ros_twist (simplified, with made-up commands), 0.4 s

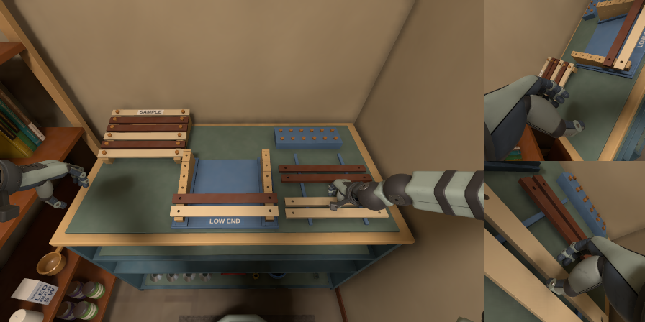R 513 -310 38, 0 0 -100, 100 1 0, 33, tips 12 16 104, 20 62 106, 5 63 105, -9 34 56. L 397 379 257, 1 -1 -100, -94 34 -1, 45, tips 13 -11 104, 18 -68 105, 3 -68 106, -11 -68 102. Base. Head 0 49. Camera 132 0 671, 66 0 -75, 0 -100 0

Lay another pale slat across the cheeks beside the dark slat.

right_twist: {linear: {x: 0.008, y: 0.000, z: 0.004}, angular: {x: 0.00, y: 0.00, z: 0.00}}
right_gripper: {position: 0.033}
right_thumb: {thumb_x: 0.000, thumb_y: 0.000, thumb_z: 0.000}
right_index: {index_x: 0.000, index_y: 0.000, index_z: 0.000}
right_middle: {middle_x: 0.000, middle_y: 0.000, middle_z: 0.000}
right_ring: {ring_x: 0.000, ring_y: 0.000, ring_z: 0.000}
left_twist: {linear: {x: -0.001, y: 0.000, z: 0.000}, angular: {x: 0.00, y: 0.00, z: 0.00}}
left_gripper: {position: 0.045}
left_thumb: {thumb_x: 0.000, thumb_y: 0.000, thumb_z: 0.000}
left_index: {index_x: 0.000, index_y: 0.000, index_z: 0.000}
left_middle: {middle_x: 0.000, middle_y: 0.000, middle_z: 0.000}
left_ring: {ring_x: 0.000, ring_y: 0.000, ring_z: 0.000}
cmd_vel: {linear: {x: 0.000, y: 0.000}, angular: {z: 0.000}}
head: {pan: 0.00, tilt: 0.00}
